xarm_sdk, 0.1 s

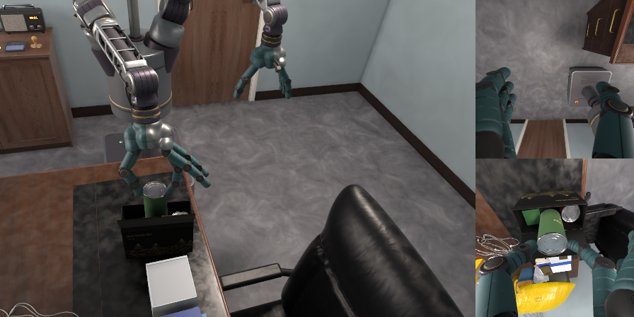R 1034 -53 1077, 31 2 -95, 16 98 7, 70, tips 0 -56 231, 37 164 206, 0 42 237, -37 164 206. L 558 499 1095, 0 -1 -100, 0 -100 1, 202, tips 0 120 232, 37 -117 235, 0 -117 235, -37 -117 235. Camera 1884 -137 1975, -69 29 -66, 30 95 10
right.set_servo_cartesian([1033.6, -53.4, 1076.7, 175.5, 17.8, 169.3])
right.set_gripper_position(295)
right.move_thumb(0.0, -56.2, 231.4)
right.move_index(36.8, 164.0, 206.2)
right.move_middle(0.0, 42.2, 237.0)
right.move_ring(-36.8, 164.0, 206.2)
left.set_servo_cartesian([557.7, 498.9, 1094.8, 179.7, 0.2, -0.2])
left.set_gripper_position(850)
left.move_thumb(0.0, 119.5, 231.8)
left.move_index(36.8, -116.8, 234.5)
left.move_middle(0.0, -116.8, 234.5)
left.move_ring(-36.8, -116.8, 234.5)

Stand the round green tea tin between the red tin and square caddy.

right.set_servo_cartesian([1033.6, -53.0, 1065.4, 175.5, 17.8, 169.3])
right.set_gripper_position(232)
right.move_thumb(0.0, -47.8, 230.1)
right.move_middle(0.0, 31.7, 234.7)
left.set_servo_cartesian([557.9, 499.3, 1094.5, 179.7, 0.2, -0.2])
left.move_index(36.8, -116.9, 234.5)
left.move_middle(0.0, -116.9, 234.5)
left.move_ring(-36.8, -116.9, 234.5)
